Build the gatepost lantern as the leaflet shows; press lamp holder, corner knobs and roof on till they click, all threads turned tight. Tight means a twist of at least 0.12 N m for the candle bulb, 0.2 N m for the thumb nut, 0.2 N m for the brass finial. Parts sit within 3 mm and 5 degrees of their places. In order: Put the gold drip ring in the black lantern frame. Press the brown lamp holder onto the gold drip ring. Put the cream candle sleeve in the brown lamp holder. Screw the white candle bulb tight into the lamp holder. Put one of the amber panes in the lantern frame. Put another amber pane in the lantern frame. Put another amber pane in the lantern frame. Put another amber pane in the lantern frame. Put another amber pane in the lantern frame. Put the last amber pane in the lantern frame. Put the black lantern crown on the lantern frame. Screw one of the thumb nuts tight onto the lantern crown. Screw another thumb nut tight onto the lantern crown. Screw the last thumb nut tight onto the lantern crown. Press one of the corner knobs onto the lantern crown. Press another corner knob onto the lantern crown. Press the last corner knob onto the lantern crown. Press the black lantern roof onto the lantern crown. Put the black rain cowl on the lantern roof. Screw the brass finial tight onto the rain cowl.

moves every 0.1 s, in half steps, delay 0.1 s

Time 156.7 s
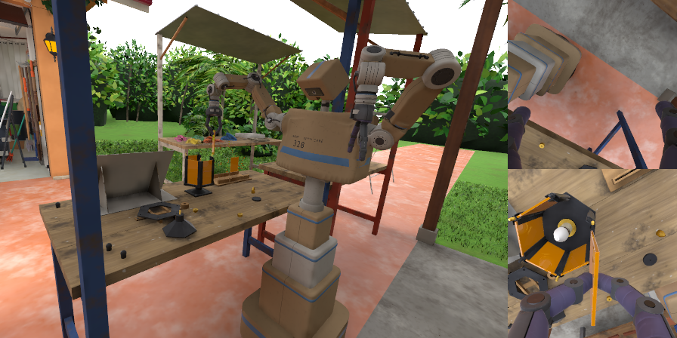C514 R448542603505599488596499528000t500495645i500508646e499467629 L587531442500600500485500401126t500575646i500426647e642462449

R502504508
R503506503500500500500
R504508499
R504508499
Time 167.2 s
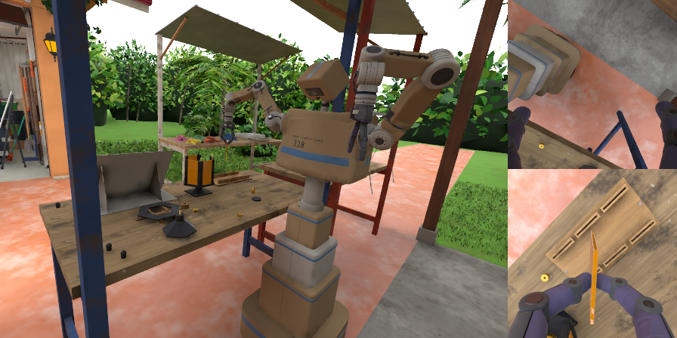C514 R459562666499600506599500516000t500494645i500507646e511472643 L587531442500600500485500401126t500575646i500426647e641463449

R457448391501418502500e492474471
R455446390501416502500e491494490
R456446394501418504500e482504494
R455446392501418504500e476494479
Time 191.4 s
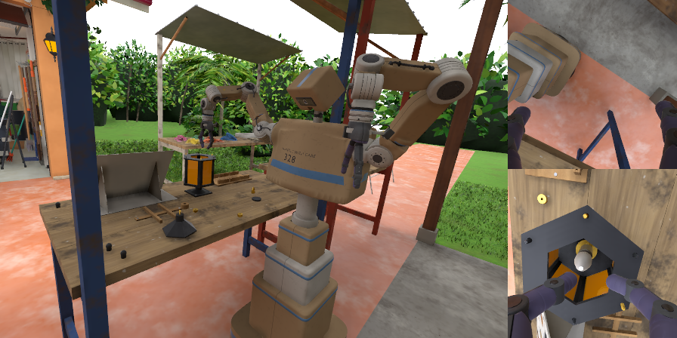C514 R438562600497600501579503439030t500476645i500522645e494482610 L574543414500600500485500401126t500575646i500426647e628475421

R470502609502472499500
R473512602502472499500i500507502
R473526596502472499500
R477540587502474501500
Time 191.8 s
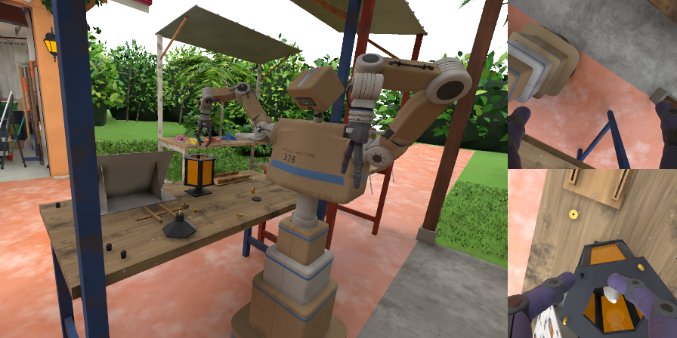C514 R430563623498600499590501457033t500474646i500524647e487484608 L573543414500600500485500401126t500575646i500426647e628475421

R482552573502476501500
R485562555502478499500
R489578544502478499500
R493594535502476499500
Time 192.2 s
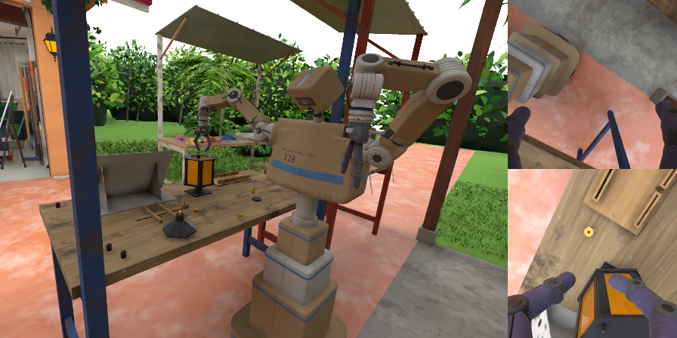C514 R426575637499600499596500474034t500474646i500525647e478493609 L574543414500600500485500401126t500575646i500426647e628475421

R495604522502472501500
R499610511502472501500
R501608502502474499500
R502596499502480499500
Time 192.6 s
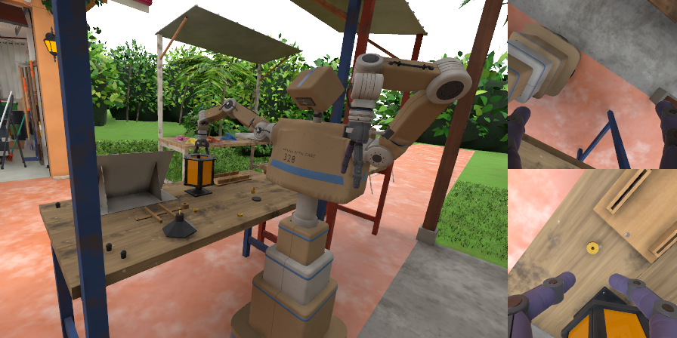C514 R424598641500600499600500493034t500474646i500525647e473506613 L574543414500600500485500401126t500575646i500426647e628476421

R504580499502488501500
R503562497501494502500
R503544497
R504530499501498502500
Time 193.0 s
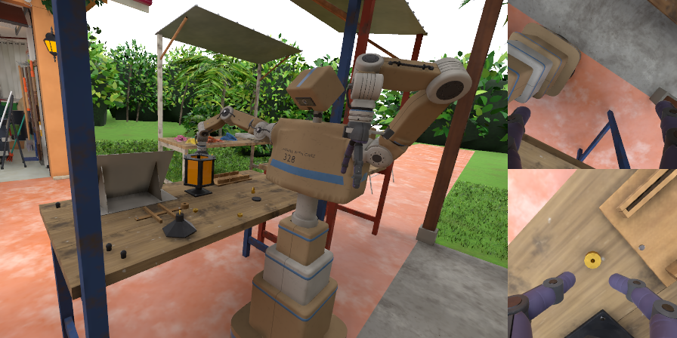C514 R424615641500600500600500502034t500474646i500525647e470517614 L573543414500600500485500401126t500575646i500426647e628476421

R504516499
R502502499
hold
hold
R504514501
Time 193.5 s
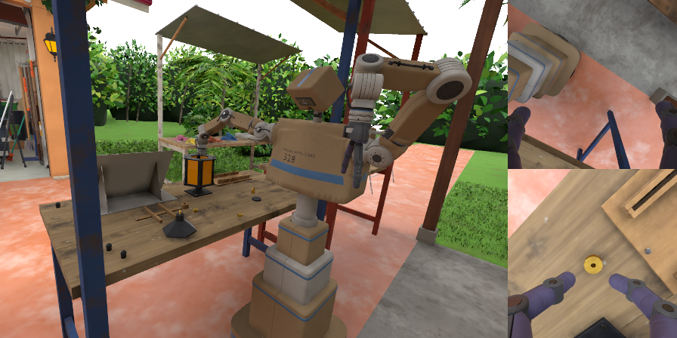C514 R424618641500600500600500503034t500474646i500525647e470520615 L573543414500600500485500401126t500575646i500426647e628476421

R505530503
R505536503
R502534499
R502526499502500499500
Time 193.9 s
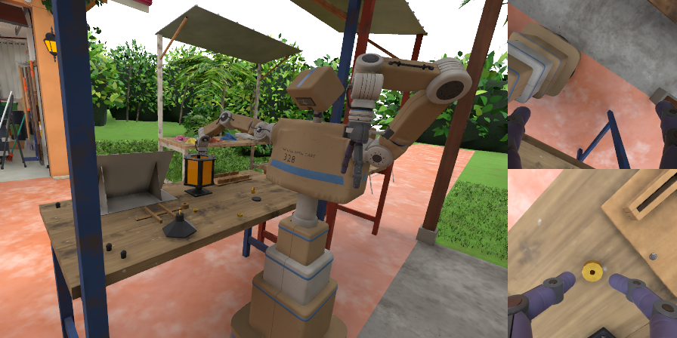C514 R425624641500600500600500502034t500474646i500525647e469524615 L573543414500600500485500401126t500575646i500426647e628475421

R504518499
hold
R504500501
hold
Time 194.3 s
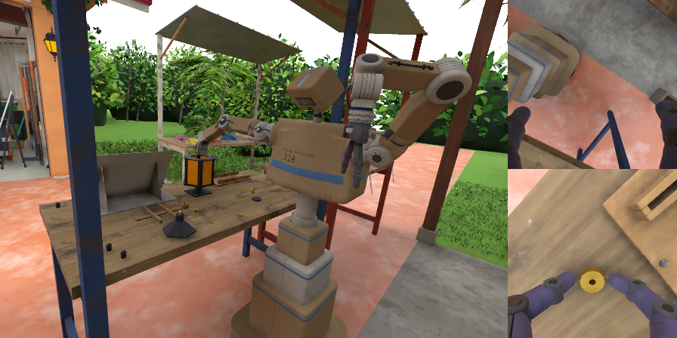C514 R424628641500600500600500502034t500474646i500525647e468528614 L573543414500600500485500401126t500575646i500426647e628476421

hold
Rt500504500i500495500
hold
Rt500504500i500495500
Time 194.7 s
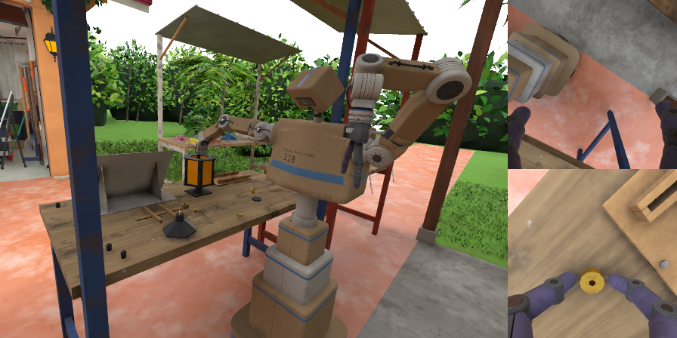C514 R424629641500600501600500502030t500476646i500523647e468528614 L573543414500600500485500401126t500575646i500426647e628476421

Rt500504500i500495500
Rt500504500i500495500
Rt500504500i500499500
Rt500503499i500493498
Rt500508497i500486495
R504496499t500512495i500479491
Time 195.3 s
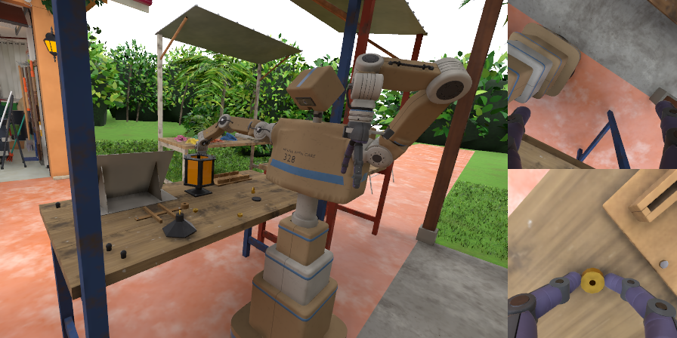C514 R424628641500600501600500502022t500480646i500519647e468528614 L573543414500600500485500401126t500575646i500426647e628475421

R504494499i500481492
R502488499t500513495i500481492
R502466499t500509497i500487495
R504438501500494500500t500505499i500492498
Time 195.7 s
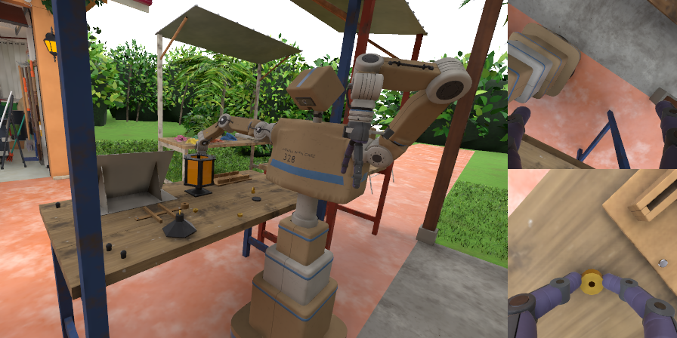C514 R424628641500600501600500502019t500481645i500517646e468527614 L573543414500600500485500401126t500575646i500426647e628476421

R504406501498474501500
R504380499498452501500t500506498
R505372497500434500500t500508497i500489496
R507370494499422498500t500509497i500487495
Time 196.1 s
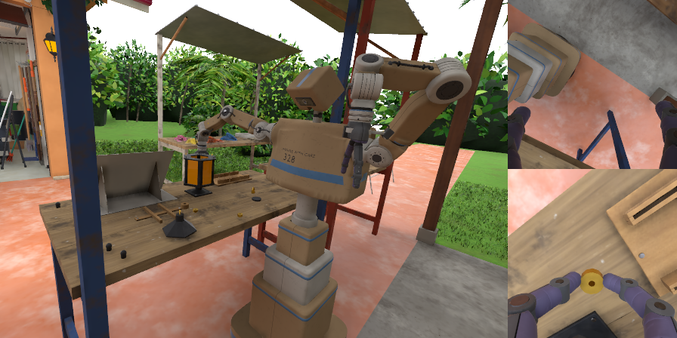C514 R424609642500600500598500521021t500481646i500518647e471513614 L573543414500600500485500401126t500575646i500426647e628476421

R513370488499418498500t500510496i500485494
R519372478499416498500t500511496i500483493
R527388470499424498500t500512496i500482493
R536404462498430499500t500513495i500481492
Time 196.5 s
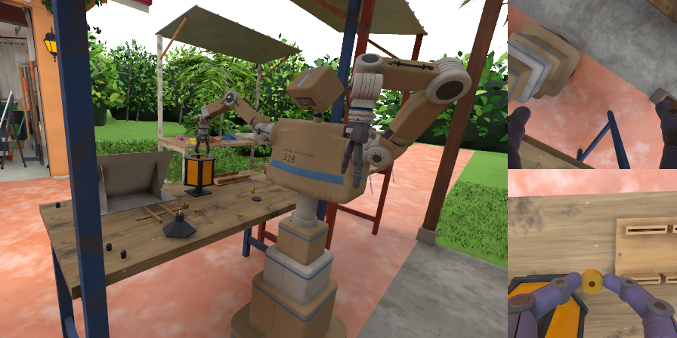C514 R426583639500600501569499572019t500481646i500517646e476492606 L573543414500600500485500401126t500575646i500426647e628475421

R549422448498432499500
R556442436498434501500e560436468
R555464434498442501500e573466512
R556476436498446499500e576498555
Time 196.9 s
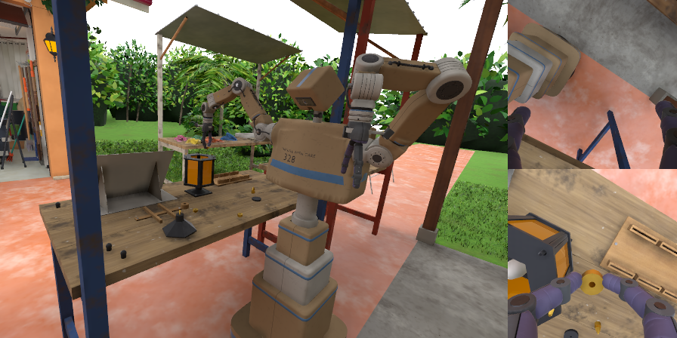C514 R436566628499600501526499597019t500482645i500517646e488476598 L573543414500600500485500401126t500575646i500426647e628475421

R555482440499456498500e566516563
R552488445499468498500e551522553
R540498456499480496500e530524538
R525510471e511522526
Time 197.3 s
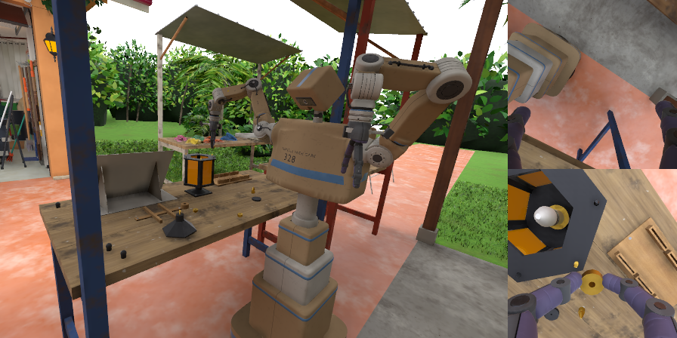C514 R447563616498600501494499600019t500482645i500517646e503477610 L574543415500600500485500401126t500575646i500426647e628475421

R512514484498496499500t500510496i500484494e501516518
Rt500509497i500486495
Rt500505499i500492498
hold
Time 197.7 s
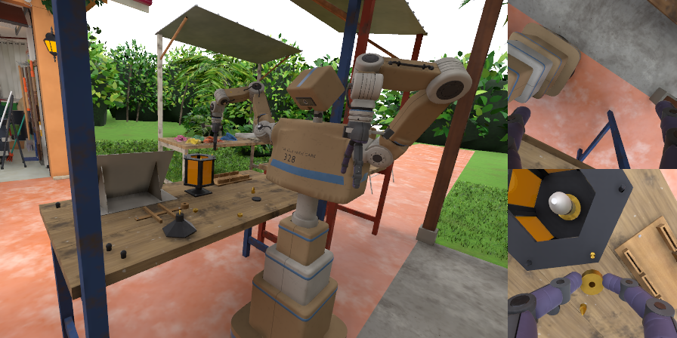C514 R450565612499600500489500599019t500482646i500517646e505480614 L573543414500600500485500401126t500575646i500426647e628475421

Ri500491497
R496502499499502498500t500506498
R485512500501502498500e471520509
R481520499e469528514
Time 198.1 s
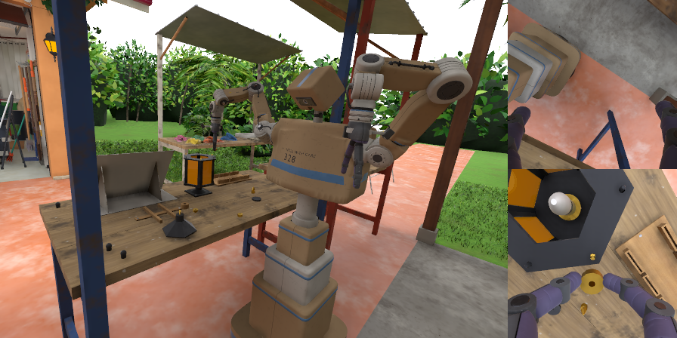C514 R449566612500600500490500600020t500481646i500518647e504481614 L574543414500600500485500401126t500575646i500426647e628475421

R485524498499500498500
R494524500
R500520500
R504510499
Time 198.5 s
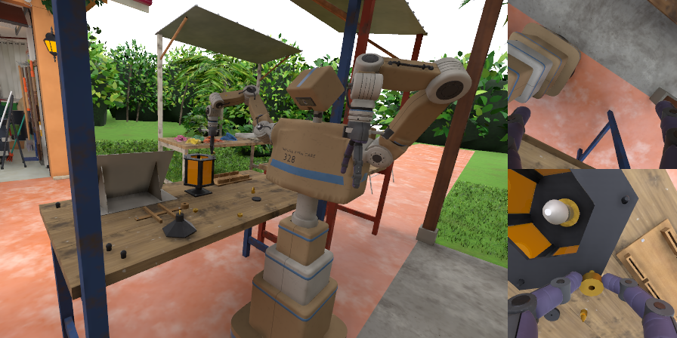C514 R446572612502600500490500600017t500482646i500516646e498485616 L573543414500600500485500401126t500575646i500426647e628475421

R504504499
Rt500506498i500491498
Rt500507498i500489497
Rt500509497i500487496
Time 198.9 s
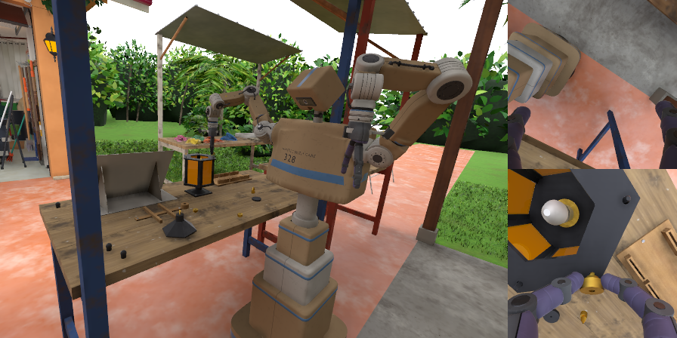C514 R446572612501600500490500600016t500483645i500516646e498486616 L574543414500600500485500401126t500575646i500426647e628475421

R509492502t500510496i500483494
R519474501501500502500t500511496i500482493
R525464502501500504500
R523462500t500508497i500488496
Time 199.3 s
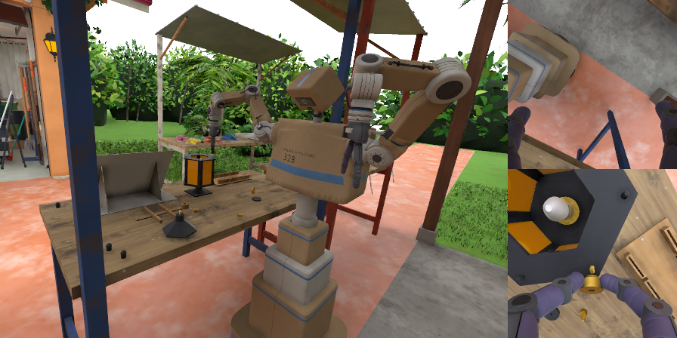C514 R448568612500600501490499600015t500484645i500515646e502484616 L573543415500600500485500401126t500575646i500426647e628475421

R516474500t500504499i500493498
R508486500500498500500
hold
Rt500506498
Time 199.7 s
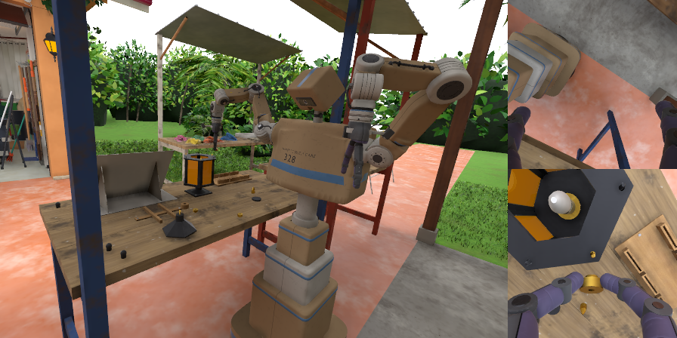C514 R450565612499600501489499599016t500483646i500516646e505482616 L574543414500600500485500401126t500575646i500426647e628475421

hold
R501498496499500496500
R495502487500500485500
R489506480503500472500
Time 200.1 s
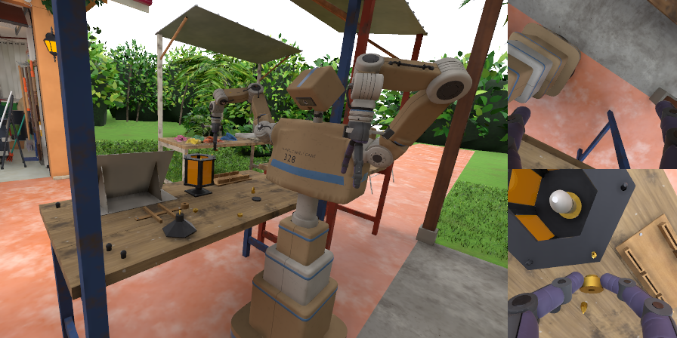C514 R450565611502600500489500599016t500483646i500516646e504482615 L574543414500600500485500401126t500575646i500426647e628475421

R485508475504502462500e390492425
R485510473505502455500e377498400
R488510476505500455500
R490512478505500455500
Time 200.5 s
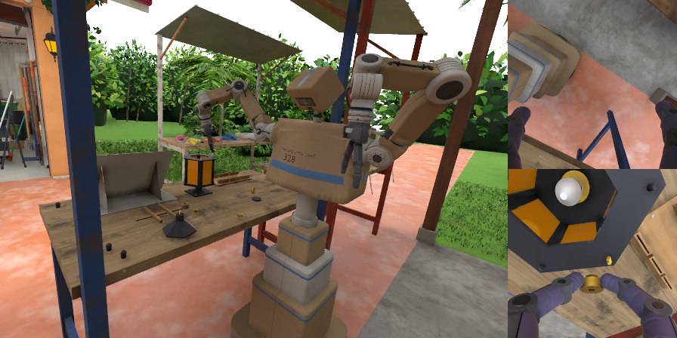C514 R447567606531595504490499599016t500483646i500516646e483481600 L573543414500600500485500401126t500575646i500426647e628475421

R491514480504500460500t500506498i500491497e396556378
R491514482503500464500t500508497i500489496e417566387
R495514487503500472500t500509496i500487495e444562420
R500516492501500479500t500510496i500485494e465550453
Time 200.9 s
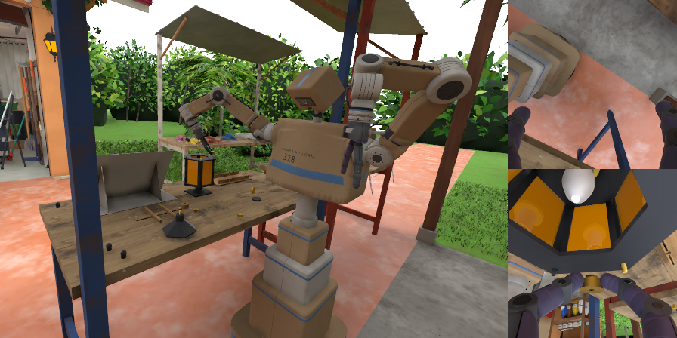C514 R445571601557582507489499599016t500483646i500515646e461492574 L573543414500600500485500401126t500575646i500426647e628475421

R503518497t500511495i500483493e482528486
R504516499t500512495i500481492e492512502
Rt500509497i500486495e499502502
Rt500506498i500489496
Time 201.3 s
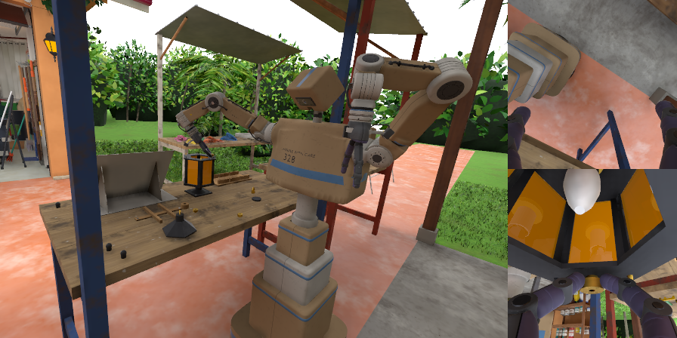C514 R445574600562578507489499599014t500484645i500515646e456499569 L574543414500600500485500401126t500575646i500426647e628475421

Rt500508497i500487495
R502502501t500509497i500485495
Rt500511496i500482493
R502500501i500481492
R502498501t500507498i500488496
Rt500501500i500498500
Rt500498500i500502500
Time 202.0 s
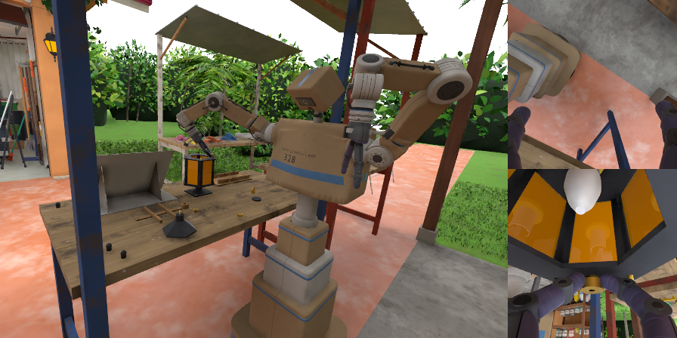C514 R444574600562578507489500599015t500484645i500515646e456499569 L574543414500600500485500401126t500575646i500426647e628475421

Rt500496500i500504500
R504498501502500499500t500492500i500509500
Rt500490500i500510500
Rt500490501i500510500
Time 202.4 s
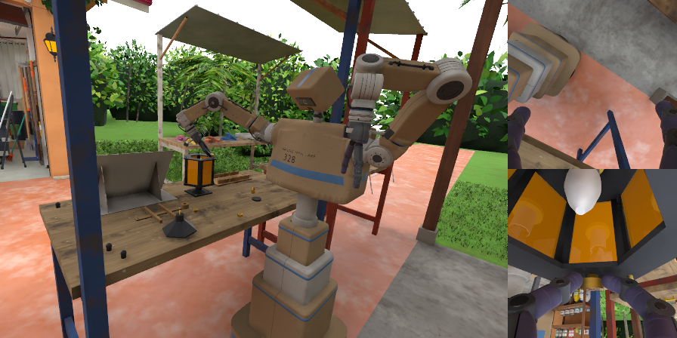C514 R444574600563578507489499599022t500481645i500519646e456499569 L573543414500600500485500401126t500575646i500426647e628475421

Rt500492501i500507500
R506496500500500508500t500494501i500503500
R511494501497500528500t500495501i500499500
R515492502495500543500i500497500e584410600
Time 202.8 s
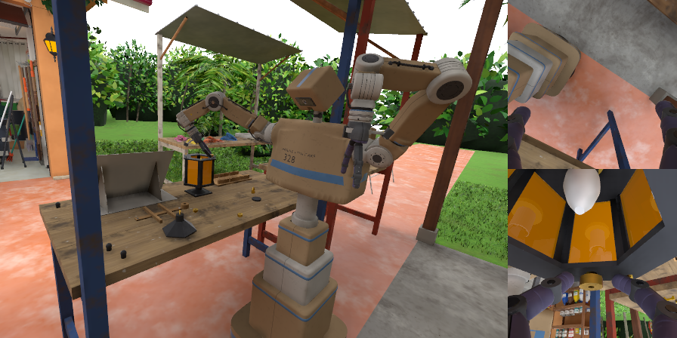C514 R445574600559580507489499599040t500472645i500528646e460492575 L573543414500600500485500401126t500575646i500426647e628475421

R517492502494500549500e606418615
R516492500495500553500i500499500
R515494500496500555500t500507499i500492498
R515494500496500557500t500513497i500485496e629494607
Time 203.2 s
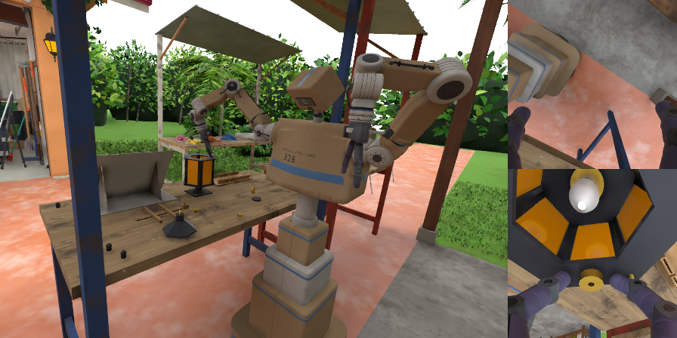C514 R446574601530595503489500599041t500468646i500526646e478480594 L574543415500600500485500401126t500575646i500426647e628475421

R512494499496500547500t500501500i500499500e605514586
R508496498498500523500t500499501i500506502e551514545
Rt500497502i500509503
Ri500505501
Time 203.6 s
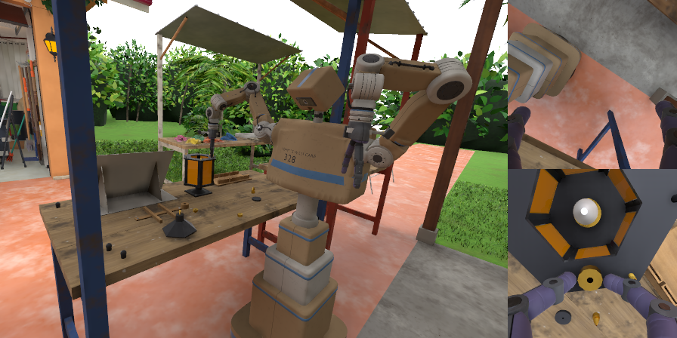C514 R448573601500600500490500599031t500474646i500521645e498481612 L574543415500600500485500401126t500575646i500426647e628475421

hold
hold
R504496499e497506505
R501496498t500506499i500495500e496508507
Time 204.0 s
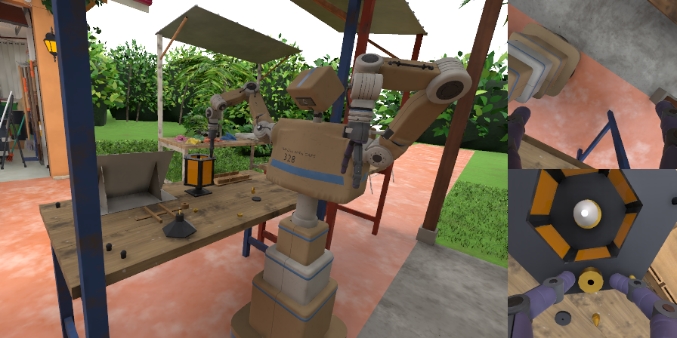C514 R447574601500600500490500599036t500474647i500526647e498481612 L573543414500600500485500401126t500575646i500426647e628475421

hold
Rt500506500i500495500
Rt500505500i500495500
Rt500505500i500495500
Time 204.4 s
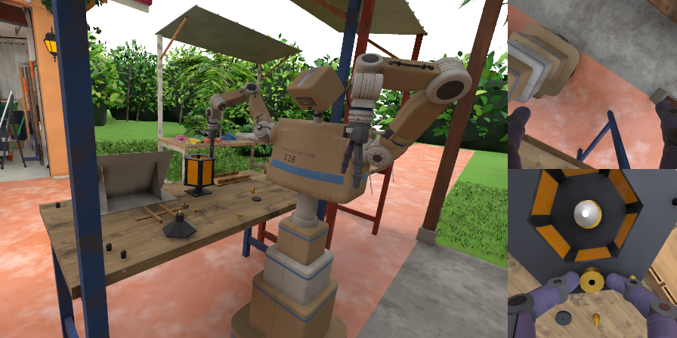C514 R447573600500600500490500599026t500479646i500521647e498482613 L573543414500600500485500401126t500575646i500426647e628475421

Rt500501500i500499500
Rt500505498i500492497
Rt500510496i500485494
Rt500513494i500480492
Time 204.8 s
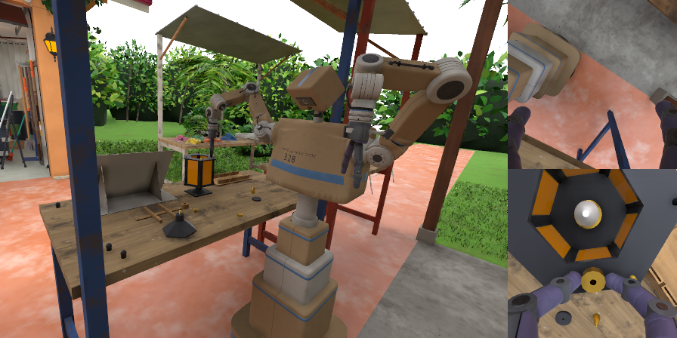C514 R447573600500600500490500599022t500481646i500520647e498482613 L574543414500600500485500401126t500575646i500426647e628475421

hold
Rt500513495
R504492499e499506504
R502482499t500512496e502508508
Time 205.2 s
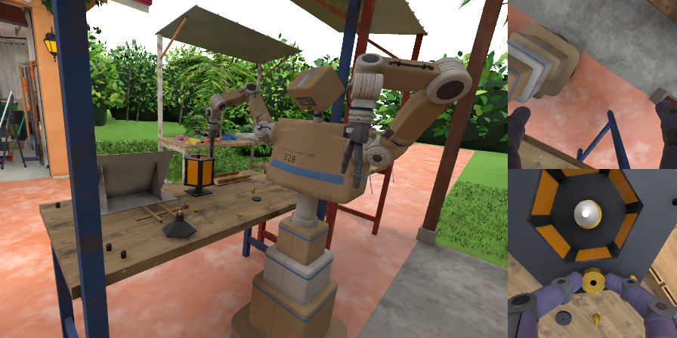C514 R447573600500600500490500599019t500483645i500519646e498482613 L573543414500600500485500401126t500575646i500426647e628475421

R502468501e505504505
R507460511e510502508
R511464528e517500508
R512476540
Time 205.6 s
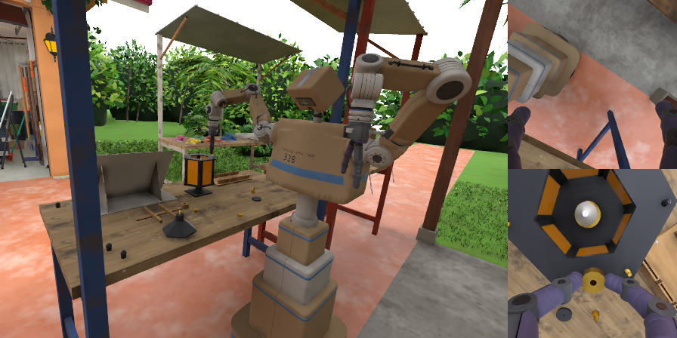C514 R447568601500600500490500599019t500483646i500519646e500483615 L573543414500600500485500401126t500575646i500426647e628475421

R514488544
R512494540
R509496529
R508496516
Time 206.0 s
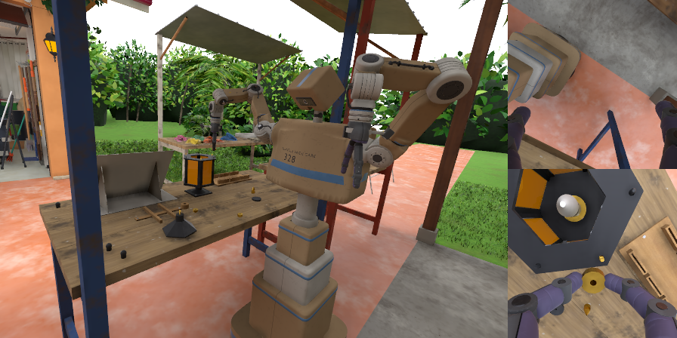C514 R449565610500600500490500599019t500483646i500519646e503483616 L573543414500600500485500401126t500575646i500426647e628475421

R506496507
hold
R502498501
hold
R498502499
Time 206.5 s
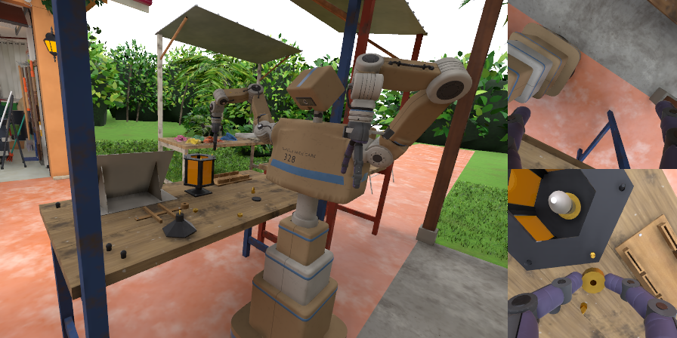C514 R450565612500600500489500599019t500483646i500519646e504483616 L573543414500600500485500401126t500575646i500426647e628475421

R487510497
R483518496
R487526497502502499500
R494524500
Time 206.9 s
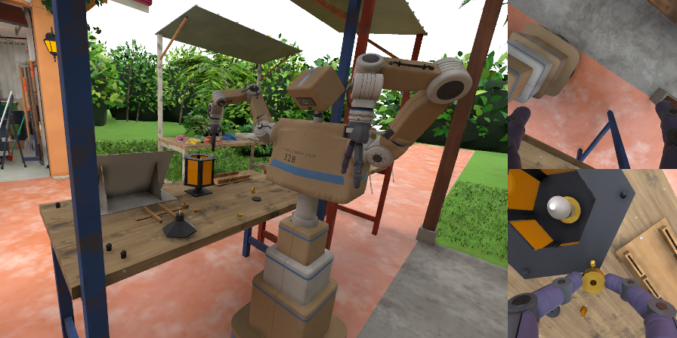C514 R447568612500600500490500599019t500483646i500519646e501484616 L573543414500600500485500401126t500575646i500426647e628475421

R500518500
R502510499
hold
hold
